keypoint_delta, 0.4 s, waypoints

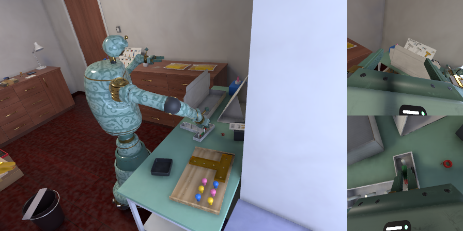R 130 841 1197, 38 79 48, 78 0 -63, 13. L -168 486 1782, 99 7 -15, -14 -7 -99, 110. Base. Camera 882, -7 52 85, 99 13 0

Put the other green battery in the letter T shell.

R501506500509501492490500508 L500500500 B500500500
